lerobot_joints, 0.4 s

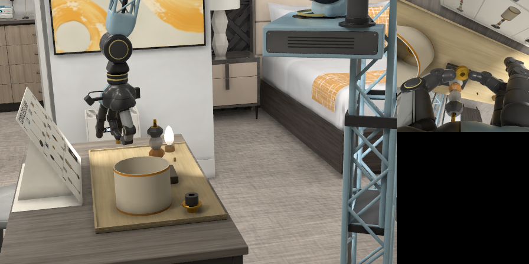R joints -25 52 0 113 -13 14 79, 598 237 148, 4 -4 -100, 74 -67 5, 24, tips 0 -26 158, 30 99 175, 0 21 160, -30 95 176. Torso joints 769. Camera -218 1822 683, 33 -90 -28, -94 -33 -3
{"j1.pos": -24.8, "j2.pos": 52.5, "j3.pos": 0.3, "j4.pos": 112.6, "j5.pos": -12.7, "j6.pos": 14.3, "j7.pos": 79.3, "grip.pos": 16, "thumb_x.pos": 0.0, "thumb_y.pos": -26.3, "thumb_z.pos": 157.6, "index_x.pos": 30.3, "index_y.pos": 98.7, "index_z.pos": 174.5, "middle_x.pos": 0.0, "middle_y.pos": 21.1, "middle_z.pos": 160.4, "ring_x.pos": -30.3, "ring_y.pos": 95.1, "ring_z.pos": 176.4, "t1.pos": 769.0}

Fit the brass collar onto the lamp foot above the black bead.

{"j1.pos": -17.5, "j2.pos": 42.0, "j3.pos": 4.9, "j4.pos": 123.9, "j5.pos": -23.4, "j6.pos": 13.8, "j7.pos": 70.3, "grip.pos": 6, "thumb_x.pos": 0.0, "thumb_y.pos": -20.1, "thumb_z.pos": 154.4, "index_x.pos": 30.3, "index_y.pos": 95.0, "index_z.pos": 175.6, "middle_x.pos": 0.0, "middle_y.pos": 10.0, "middle_z.pos": 155.0, "ring_x.pos": -30.3, "ring_y.pos": 94.2, "ring_z.pos": 176.8, "t1.pos": 768.6}
